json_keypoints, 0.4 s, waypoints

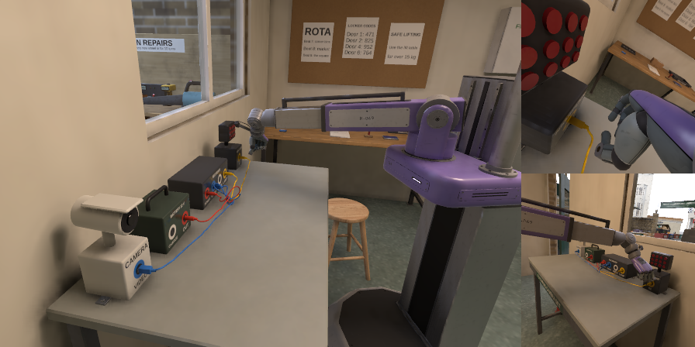R 580 -496 74, 16 -8 -98, -41 -91 0, 6, tips 17 30 104, 18 65 105, 6 36 87, -9 32 78, -18 32 70. Base. Camera 733 864 514, -13 -92 -37, -99 13 3
{"arm": {"points": [560.4, -487.0, 192.1, 585.5, -484.4, 74.1, 574.8, -507.9, 74.1], "thumb": [17.3, 29.9, 104.3], "index": [18.2, 65.2, 105.0], "middle": [6.3, 36.2, 86.8], "ring": [-8.8, 31.6, 78.0], "little": [-18.4, 32.2, 70.1]}, "base": [0.0, 0.0, 0.000]}

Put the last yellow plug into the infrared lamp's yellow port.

{"arm": {"points": [495.7, -464.6, 253.1, 520.7, -461.8, 135.0, 509.8, -485.7, 135.1], "thumb": [17.3, 30.0, 104.2], "index": [17.8, 65.1, 104.7], "middle": [6.3, 36.5, 86.5], "ring": [-9.1, 30.9, 77.3], "little": [-18.2, 32.4, 70.8]}}
